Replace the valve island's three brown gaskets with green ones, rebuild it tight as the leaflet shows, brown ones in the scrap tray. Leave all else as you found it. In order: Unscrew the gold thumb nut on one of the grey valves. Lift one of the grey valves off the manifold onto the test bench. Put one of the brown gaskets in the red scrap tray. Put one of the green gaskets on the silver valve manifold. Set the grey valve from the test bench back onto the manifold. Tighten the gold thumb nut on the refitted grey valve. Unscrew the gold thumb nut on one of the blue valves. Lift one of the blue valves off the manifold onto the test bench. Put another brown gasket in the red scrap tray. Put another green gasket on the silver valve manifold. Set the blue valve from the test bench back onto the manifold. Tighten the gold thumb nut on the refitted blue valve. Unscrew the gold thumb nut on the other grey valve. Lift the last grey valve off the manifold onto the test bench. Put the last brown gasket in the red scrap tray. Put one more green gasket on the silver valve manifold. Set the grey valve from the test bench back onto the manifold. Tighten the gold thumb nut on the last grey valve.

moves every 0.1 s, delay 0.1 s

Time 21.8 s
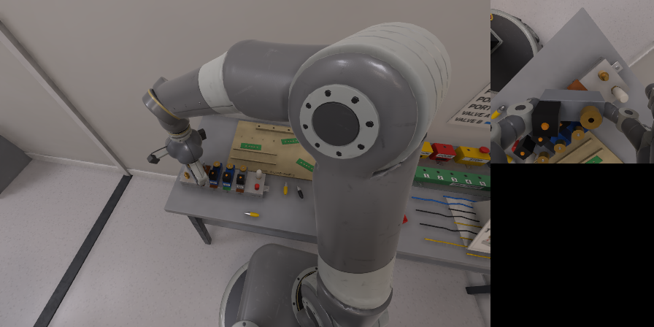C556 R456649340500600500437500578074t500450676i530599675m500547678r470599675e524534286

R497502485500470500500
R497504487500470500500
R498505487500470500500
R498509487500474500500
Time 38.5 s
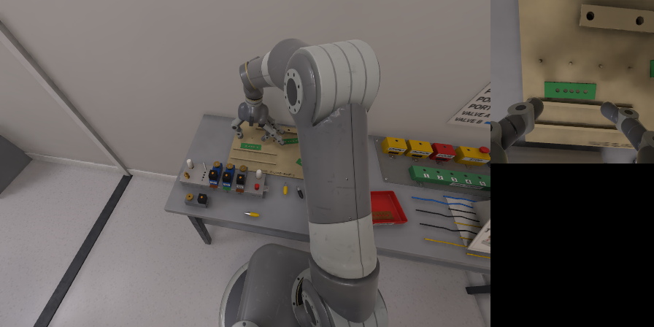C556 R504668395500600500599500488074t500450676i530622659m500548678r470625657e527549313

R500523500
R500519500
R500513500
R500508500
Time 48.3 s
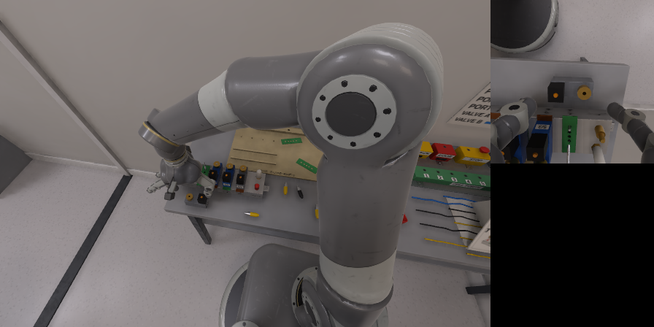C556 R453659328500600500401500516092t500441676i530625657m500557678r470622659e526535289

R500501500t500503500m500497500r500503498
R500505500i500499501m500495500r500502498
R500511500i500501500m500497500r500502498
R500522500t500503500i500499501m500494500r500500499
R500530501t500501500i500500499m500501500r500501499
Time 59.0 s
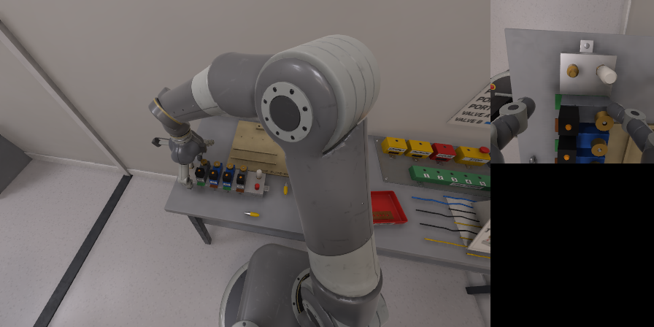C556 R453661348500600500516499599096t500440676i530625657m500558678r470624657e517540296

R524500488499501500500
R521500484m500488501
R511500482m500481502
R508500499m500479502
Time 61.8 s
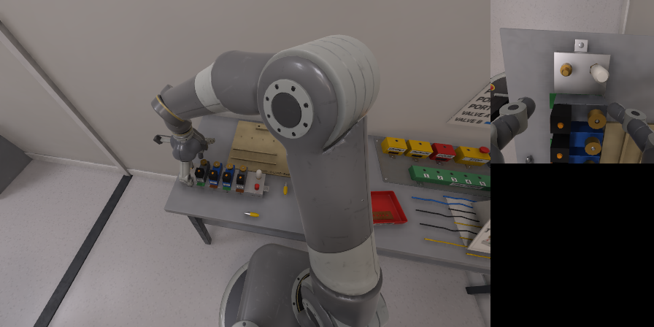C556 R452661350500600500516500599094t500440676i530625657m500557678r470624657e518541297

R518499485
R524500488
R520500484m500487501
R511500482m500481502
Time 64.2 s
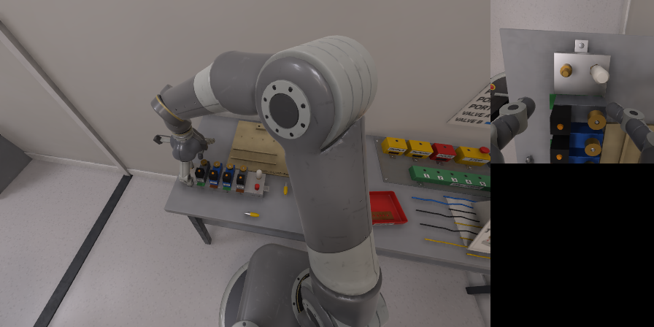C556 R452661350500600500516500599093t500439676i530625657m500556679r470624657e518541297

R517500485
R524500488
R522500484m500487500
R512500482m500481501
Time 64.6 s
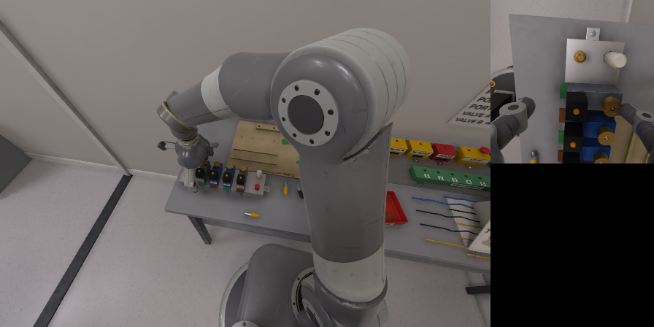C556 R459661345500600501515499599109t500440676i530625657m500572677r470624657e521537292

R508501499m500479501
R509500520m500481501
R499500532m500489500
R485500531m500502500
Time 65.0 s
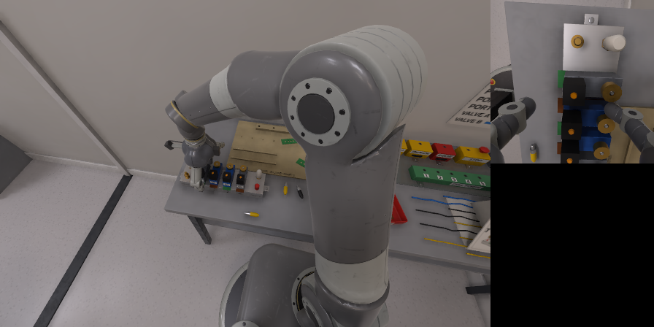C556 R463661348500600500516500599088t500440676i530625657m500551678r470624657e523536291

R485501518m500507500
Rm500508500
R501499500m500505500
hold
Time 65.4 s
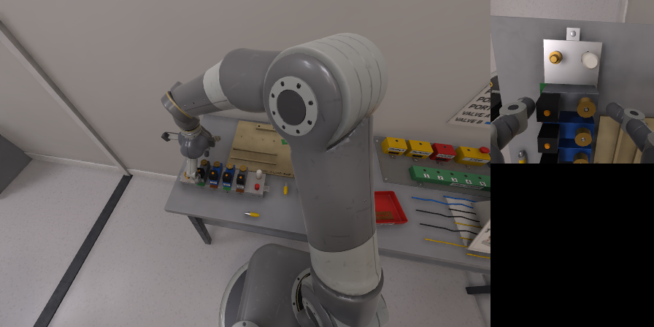C556 R458661355500600500516500599093t500440676i530625657m500556678r470624657e519541298

R497500499
R487499492
R478499485
R488500481
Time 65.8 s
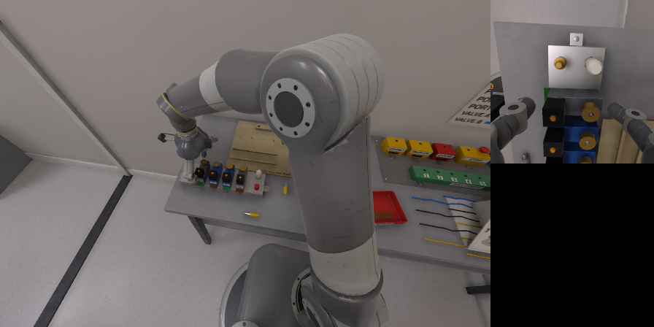C556 R454661352500600500516500599094t500440676i530625657m500557678r470624657e518541297

R505500481
R518499485
R524500488
R521501484m500487501
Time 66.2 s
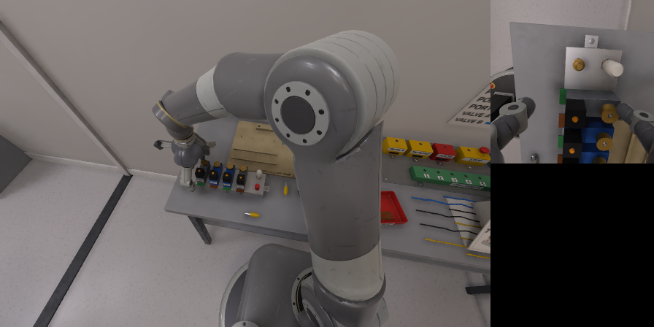C556 R456661346500600501514499599108t500440676i530625657m500571677r470624657e520538292

R512502483m500481502
R509502499m500479502
R510502520m500481501
R499501532
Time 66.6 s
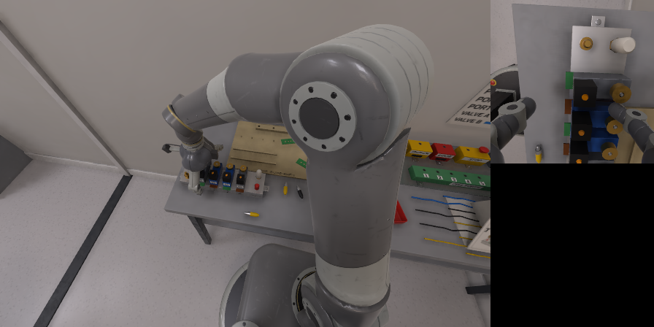C556 R462661345500600501516499599091t500440676i530625657m500555678r470624657e523536289

R482500529m500502500
R472500510m500507500
R473500491m500508500
R488499481
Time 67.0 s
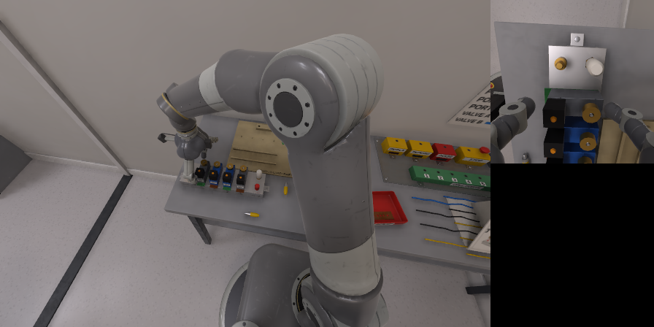C556 R454661352500600499516501599091t500439676i530625657m500554678r470624657e519541297

R506500480
R518500486
R524500488
R521500484m500488501
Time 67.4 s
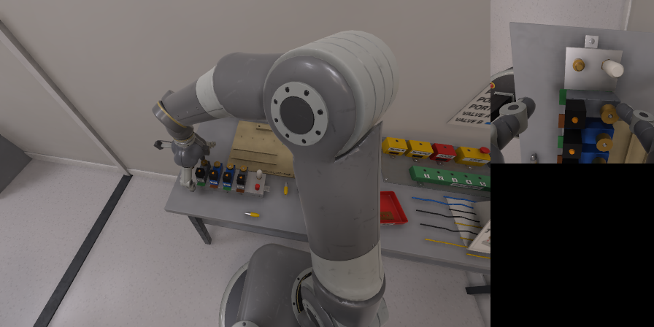C556 R457661346500600501514499599108t500440676i530625657m500571677r470624657e520538292

R511501482m500482502
R509502499m500480502
R510502520m500480501
R498501532
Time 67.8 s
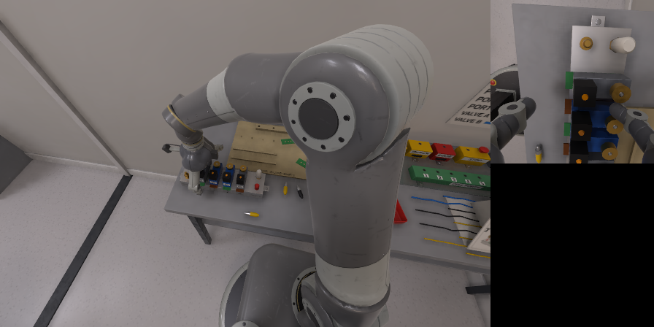C556 R462661345500600501516499599092t500440676i530625657m500556678r470624657e523536289

R482500529m500502500
R473500510m500507500
R474500492
R488499482m500504500
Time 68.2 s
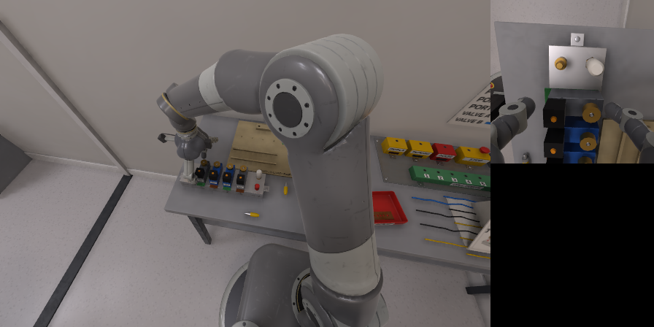C556 R454661352500600499516501599092t500439676i530625657m500555678r470624657e519541297

R505499480m500502500
R517499485
R524500488
R522501484m500489501
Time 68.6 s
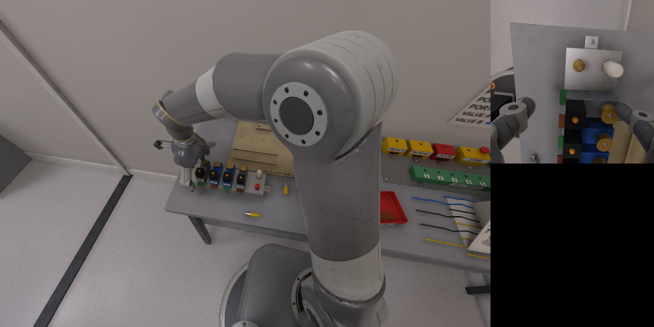C556 R456661346500600501514499599107t500440676i530625657m500570677r470624657e520538292

R513502482m500483502
R509503499m500481501
R510503519m500481501
R499501532m500488500
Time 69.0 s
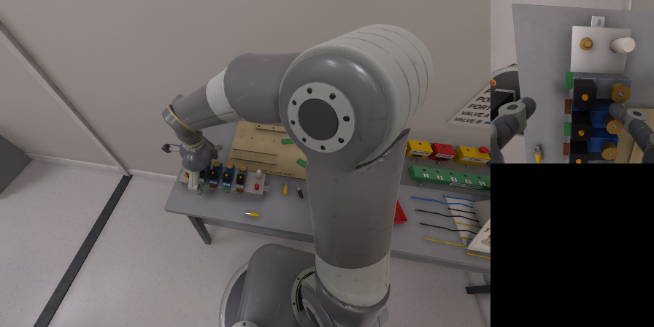C556 R462661345500600501516499599092t500440676i530625657m500556678r470624657e523535289

R485500531m500501500
R485500518m500506500
Rm500508500
R501499500
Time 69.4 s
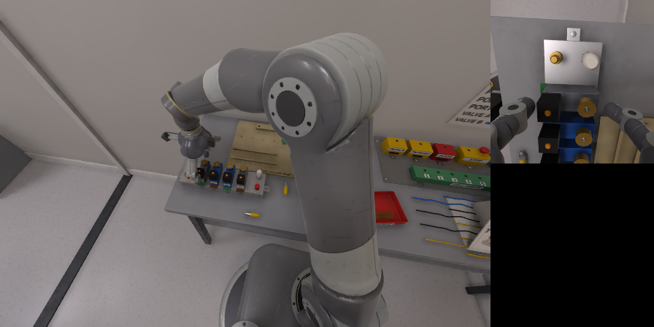C556 R458661354500600499516501599091t500439676i530625657m500554678r470624657e520540297

hold
R500499500
R500494500
R501489500
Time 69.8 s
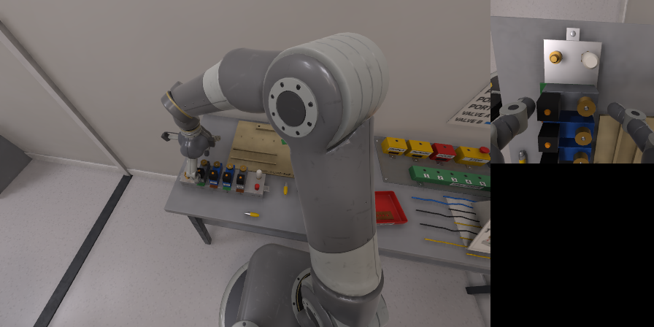C556 R458661354500600500516500599094t500440676i530625657m500557678r470624657e519540297

R505484499
R512482497
R522488496
R528498495
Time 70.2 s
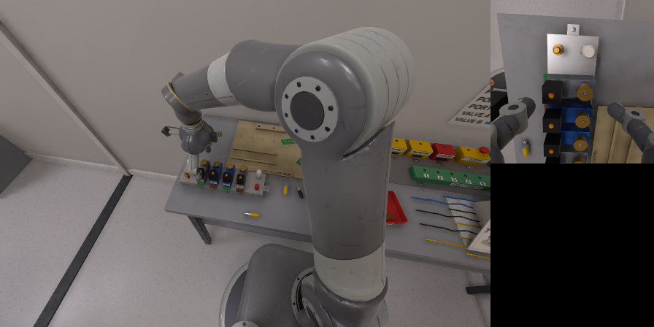C556 R462654354500600500516500599094t500440676i530625657m500557678r470624657e522538293

R523509496
R513516498
R505517499
R502514499
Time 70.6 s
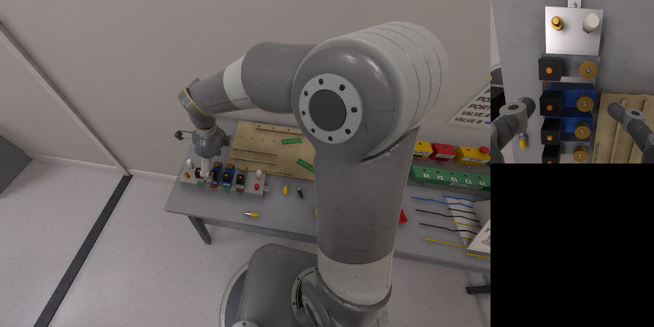C556 R470658353500600500516500599094t500440676i530625657m500557678r470624657e526535291

R501507499
hold
hold
R509500489
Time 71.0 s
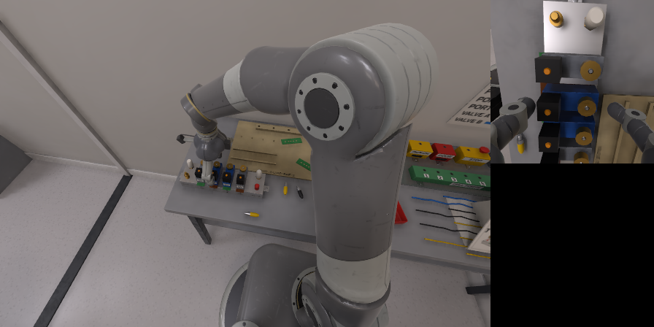C556 R470661352500600500516500599094t500440676i530625657m500557678r470624657e525536292

R516500478
R506499477
R489500484
R478501494
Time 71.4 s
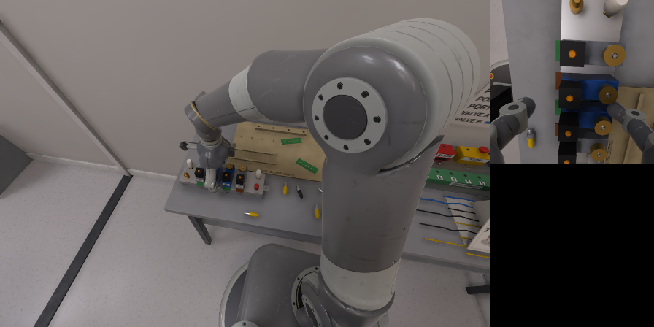C556 R473661345500600500516500599095t500440676i530625657m500558678r470624657e527533287

R474500497
R476501491m500488501
R483502487m500483502
R491501502m500479502e498505510
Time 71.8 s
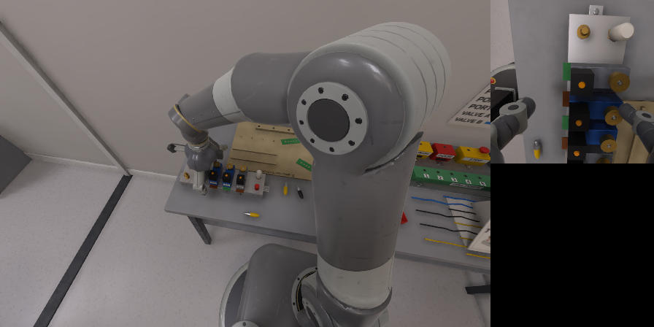C556 R465661342500600501516499599107t500440676i530625657m500571677r470624657e525534287

R498501522m500480501
R514501530m500493500
R527500521m500503500
R530499500m500507500
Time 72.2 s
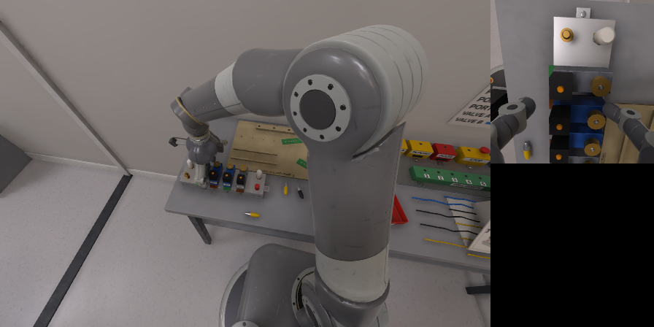C556 R467661350500600500516500599088t500440676i530625657m500551678r470624657e524537292

R523500482
R505500478
R488499484
R479500493
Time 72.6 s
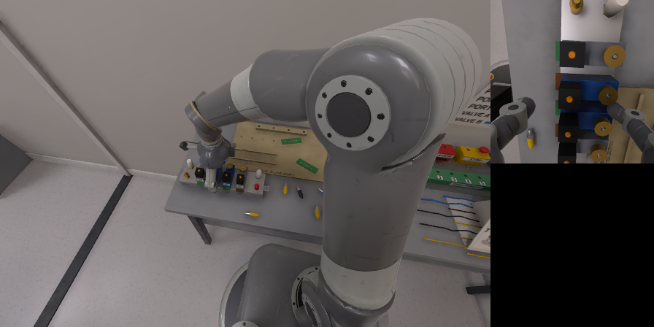C556 R473661345500600500516500599096t500440676i530625657m500559678r470624657e528534288

R474500497
R475500492m500489501
R482501487m500483501
R490501501m500479502
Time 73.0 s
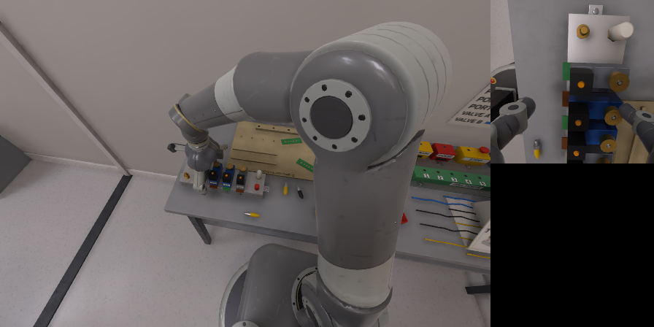C556 R465661342500600501517499599108t500440676i530625657m500571677r470624657e526535288

R498501521m500479501
R513501529m500491500
R528500521m500502500
R531499500m500507500
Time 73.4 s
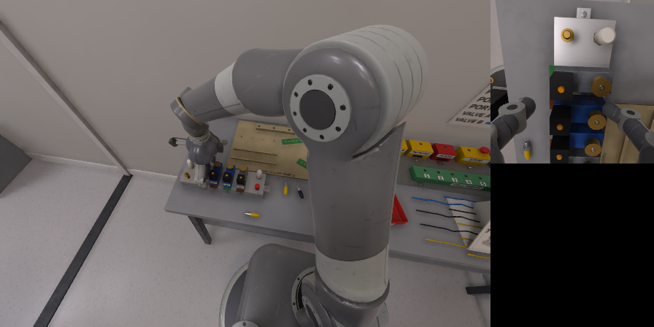C556 R467661350500600500516500599087t500440676i530625657m500550678r470624657e524537292

R522500483
R504500479
R488499484
R479500492
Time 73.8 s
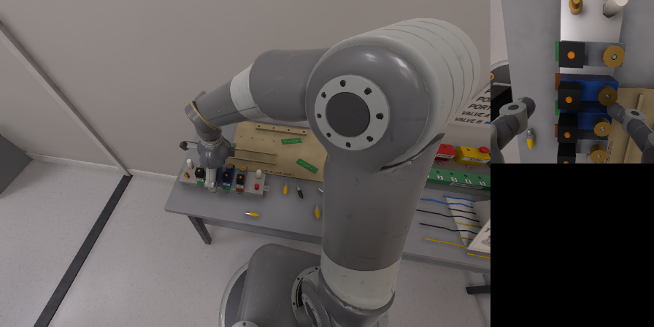C556 R473661345500600500516500599096t500440676i530625657m500559678r470624657e528534288

R474500497
R475500492m500489501
R483501487m500483502
R491500501m500479502
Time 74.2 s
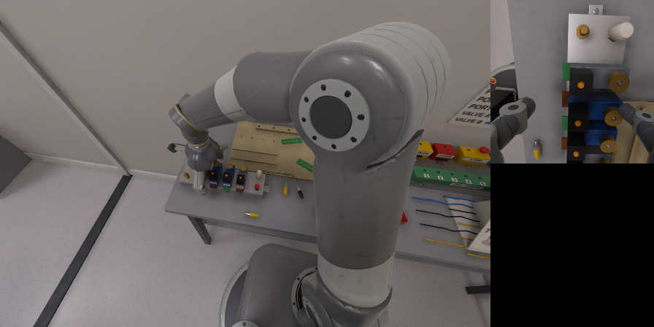C556 R465661342500600501516499599108t500440676i530625657m500571677r470624657e525535288

R498500521m500478501
R513501529m500489500
R526501523m500502500
R521499511m500507500
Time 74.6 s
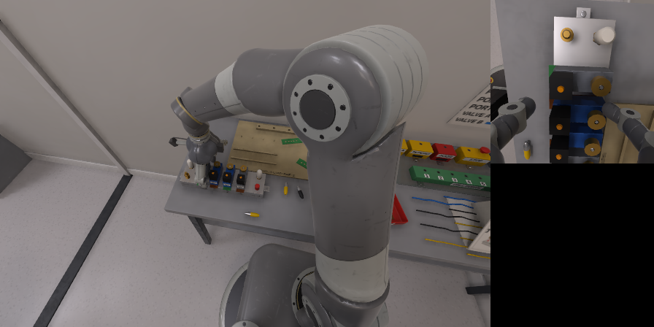C556 R467661350500600500516500599087t500440676i530625657m500550678r470624657e524537292

hold
Rm500504500
hold
R502500499
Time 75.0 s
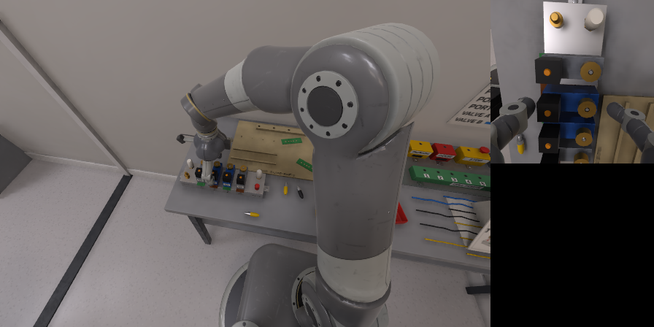C556 R470661352500600500516500599094t500440676i530625657m500557678r470624657e526536293

R510500489
R515500479
R505499478
R489499484
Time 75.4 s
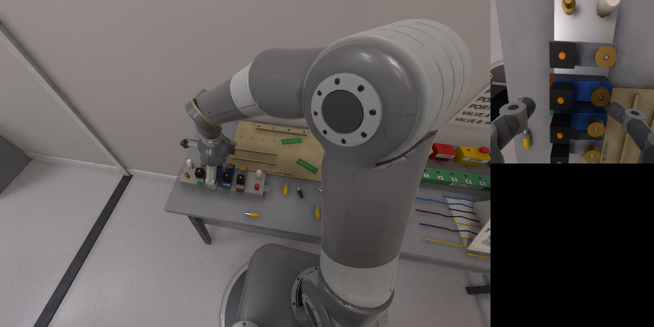C556 R474661347500600500516500599094t500440676i530625657m500557678r470624657e528534289

R479500493
R474500497
R475500491m500489501
R482501486m500483501
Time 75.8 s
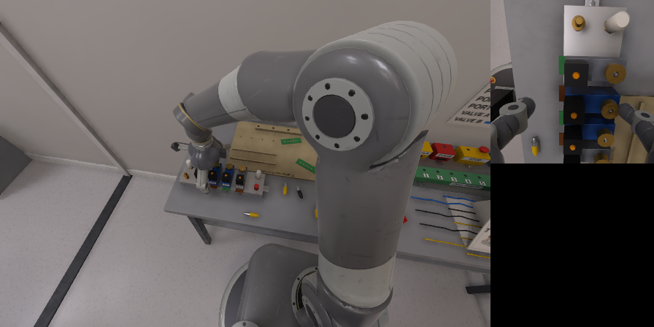C556 R466661344500600501517499599109t500440676i530625657m500571677r470624657e526534288

R491500501m500479501
R499500522m500480500
R514501530m500493500
R527501521m500503500
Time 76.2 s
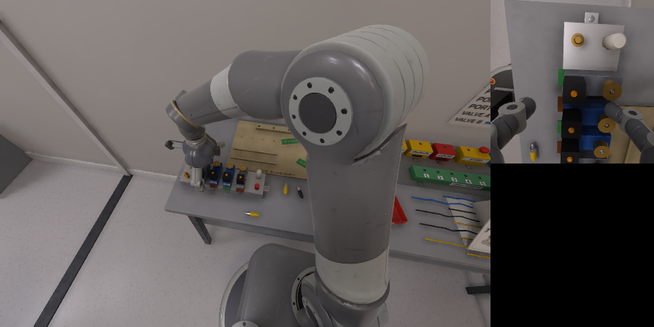C556 R464661348500600500516500599088t500440676i530625657m500551678r470624657e524536291

R530499500m500506501
R522499482m500506500
R504500479
R489500484
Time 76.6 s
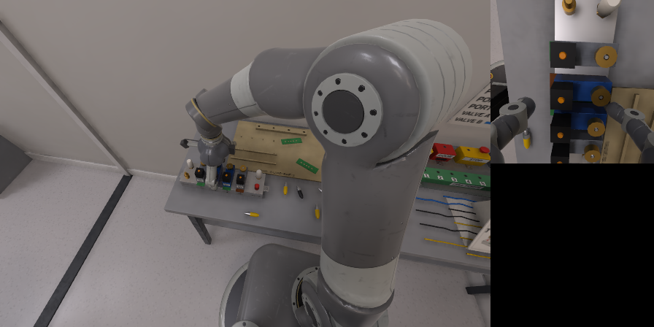C556 R474661347500600500516500599094t500440676i530625657m500556678r470624657e528534289

R479500493
R474500497
R475500491m500489501
R483500487m500483502
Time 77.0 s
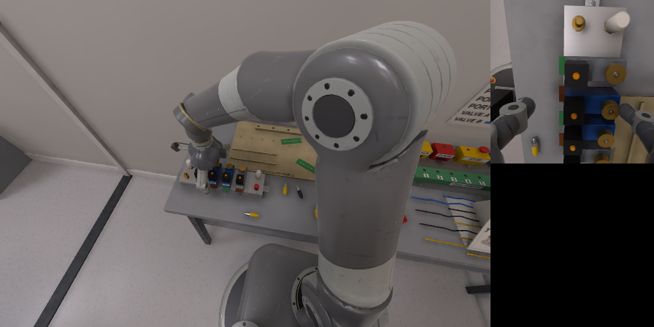C556 R467661344500600500517500599109t500440676i530625657m500572676r470624657e526535288

R491500502m500479502
R498500521m500479501
R513501529m500490500
R527500521m500502500
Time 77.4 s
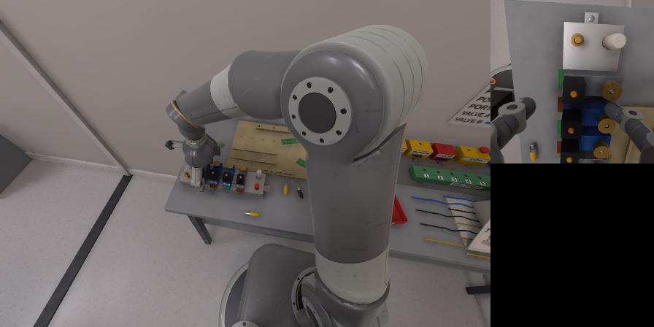C556 R464661348500600500516500599088t500440676i530625657m500552678r470624657e524536291

R530499500m500506500
R523499482m500507500
R505500478
R488500484
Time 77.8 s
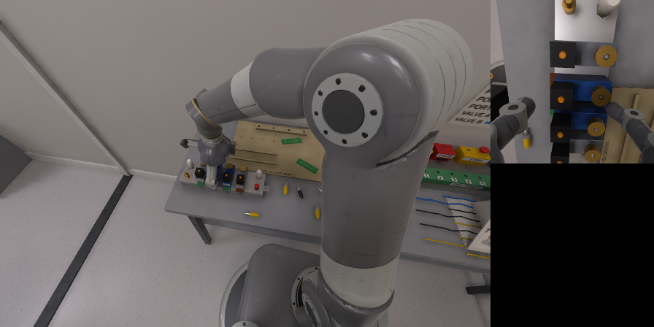C556 R475661347500600500516500599093t500440676i530625657m500556678r470624657e528534289

R479500493
R473500497
R474500492m500489501
R482500487m500482501
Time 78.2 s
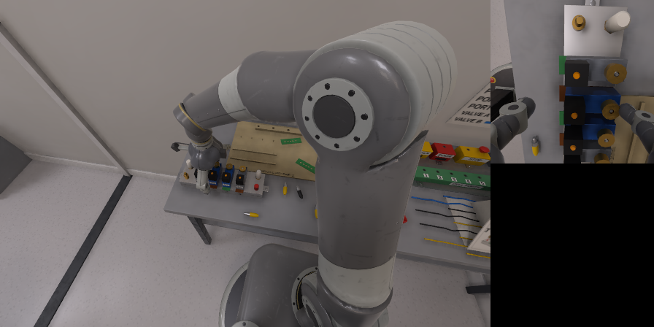C556 R466661344500600500517500598109t500440676i530625657m500572677r470624657e526534288

R491500502m500479502
R499500522m500480501
R513501529m500492500
R526500523m500502500
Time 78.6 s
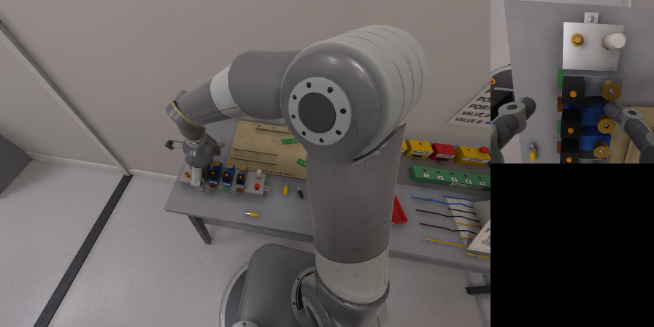C556 R464661348500600500516500599088t500440676i530625657m500551678r470624657e524536291

R521499511m500507500
hold
hold
hold
